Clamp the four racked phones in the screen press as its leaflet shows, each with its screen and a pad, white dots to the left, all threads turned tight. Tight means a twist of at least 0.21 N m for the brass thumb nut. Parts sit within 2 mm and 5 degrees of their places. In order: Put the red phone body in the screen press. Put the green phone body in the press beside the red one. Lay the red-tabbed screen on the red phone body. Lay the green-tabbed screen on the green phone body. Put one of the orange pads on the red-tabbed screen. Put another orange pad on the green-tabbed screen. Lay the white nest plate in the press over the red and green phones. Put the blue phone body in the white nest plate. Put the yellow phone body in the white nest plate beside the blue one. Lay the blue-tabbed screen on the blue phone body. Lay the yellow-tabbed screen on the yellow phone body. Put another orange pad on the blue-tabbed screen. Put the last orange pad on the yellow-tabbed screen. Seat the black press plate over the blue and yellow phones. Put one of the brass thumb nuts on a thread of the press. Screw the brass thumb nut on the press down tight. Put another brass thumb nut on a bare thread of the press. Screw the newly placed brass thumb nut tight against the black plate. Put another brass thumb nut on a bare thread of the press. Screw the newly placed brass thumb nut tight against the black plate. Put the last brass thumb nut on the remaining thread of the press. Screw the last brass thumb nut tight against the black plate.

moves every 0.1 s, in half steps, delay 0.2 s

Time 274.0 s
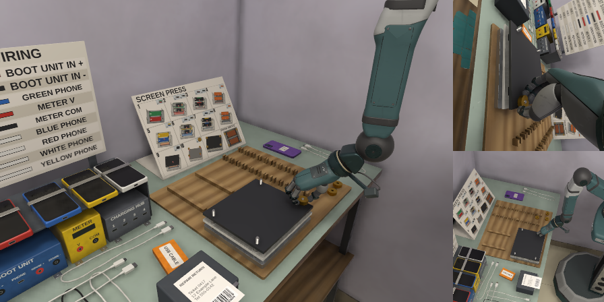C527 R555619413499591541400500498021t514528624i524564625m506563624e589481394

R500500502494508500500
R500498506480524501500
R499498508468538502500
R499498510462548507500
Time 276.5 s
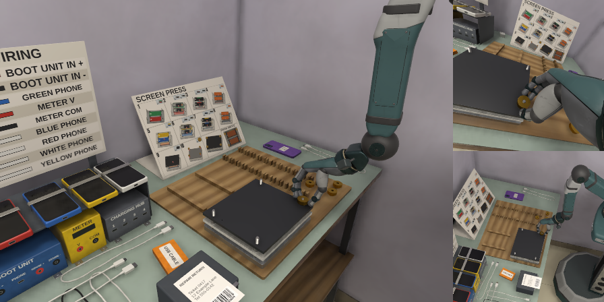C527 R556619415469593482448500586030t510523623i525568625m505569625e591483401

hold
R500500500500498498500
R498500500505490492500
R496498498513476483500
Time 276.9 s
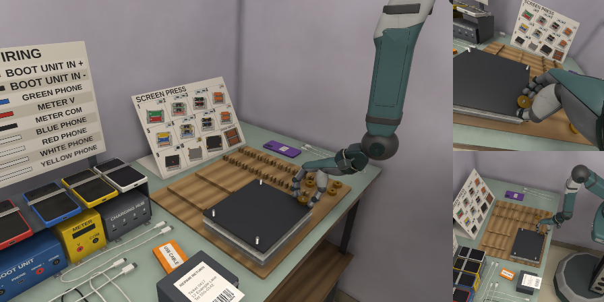C527 R556619415469593482448500586034t514522624i524572626m506571625e591483401

R494498496522458474500
R492498495532440468500
R491498493540430467500
R493498490544426471500
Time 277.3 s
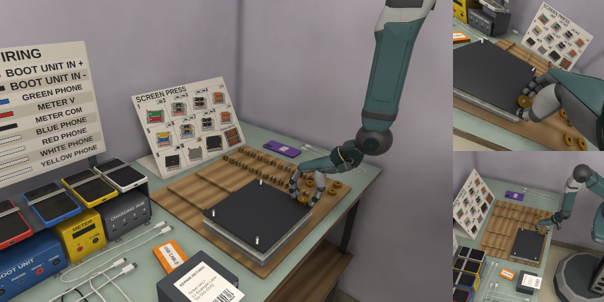C527 R556619414486598488431499572034t514522624i524572626m506571625e592481399

R495500488547426477500
R497502488549430483500
R501502490543442489500
R501502492536456494500
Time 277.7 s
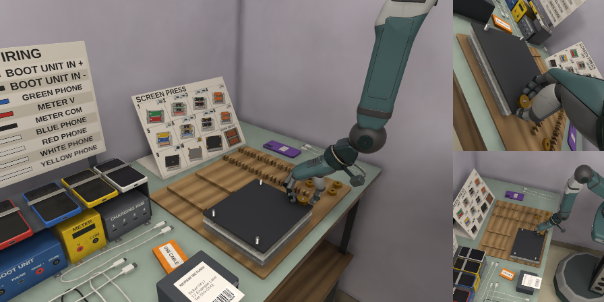C527 R556618414504598518404499527034t515522624i524572626m506571625e592479395

R502502494524472498500
R500502496512486499500
hold
hold
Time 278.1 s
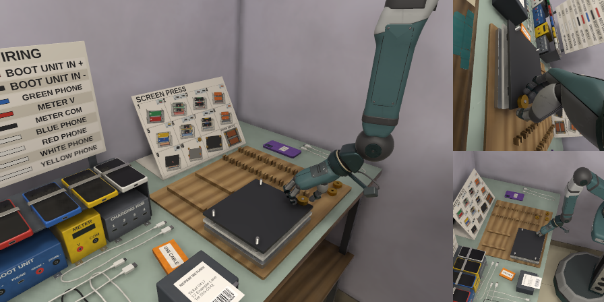C527 R556619413499591541400500498034t515522624i524572626m506571625e589481394

hold
Rt501506500i500494500m500496500
hold
Ri500494500m500496500
Rt500499500i500494500m500495500
Rt500499500i500494500
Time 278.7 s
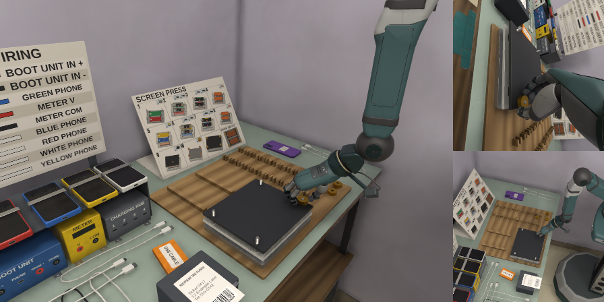C527 R555618413499591541400500498027t515526625i524568626m506568625e589481394

Ri500499499m500495500
Rm500498500
Rt501513497i499492498m500496498
Rt502524492i498486496m500490495
Rt503532488i498481494m500486493
Rt503530489
R502502500498502500500
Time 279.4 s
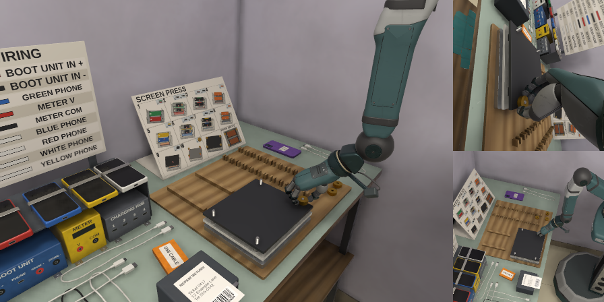C527 R555619413499591541400500498021t515528624i524564626m506563624e589481394

R502502500m499488495
R502502500500500498500
R502500502494506498500
R500500504480522499500
R500500506468538502500
